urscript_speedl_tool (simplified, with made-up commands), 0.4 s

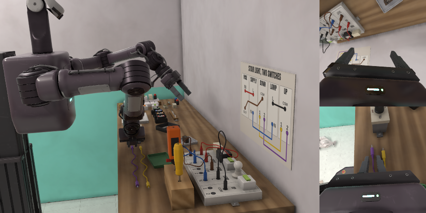R -154 507 1397, -9 72 68, 99 0 13, 22. L 99 296 1430, 62 74 -23, 35 0 94, 110. Base. Camera 546, -1 23 97, 100 5 0

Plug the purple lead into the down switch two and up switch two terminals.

right: speedl(in_tool([0.020, -0.005, 0.084, 0.00, 0.00, 0.00]), a=5)
right: rq_move(205)
left: speedl(in_tool([0.000, 0.000, 0.000, 0.00, 0.00, 0.00]), a=5)
left: rq_move(0)
set_base([0.000, 0.000, 0.000])
